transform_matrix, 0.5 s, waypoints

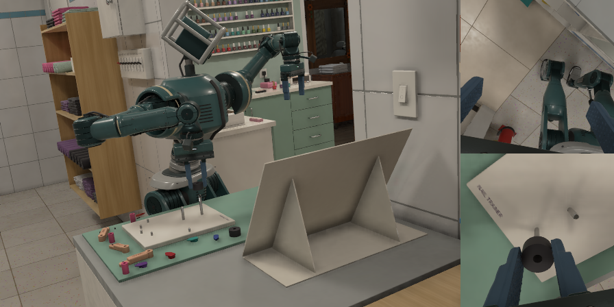R 343 -394 122, 0 -1 -100, -71 -71 0, 30. L 307 281 278, 0 0 -100, 0 -100 0, 110. Base. Camera 1291 -1471 529, -59 78 -22, 81 58 -11
right matrix: 0.707 -0.707 0.003 0.343 -0.707 -0.707 -0.008 -0.394 0.008 0.003 -1.000 0.122; gripper: 0.030
left matrix: 1.000 0.000 -0.001 0.307 0.000 -1.000 -0.001 0.281 -0.001 0.001 -1.000 0.278; gripper: 0.110
base: 0.000 0.000 0.000

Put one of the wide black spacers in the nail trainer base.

right matrix: 0.707 -0.708 0.002 0.339 -0.708 -0.707 -0.006 -0.388 0.006 0.003 -1.000 0.115; gripper: 0.000
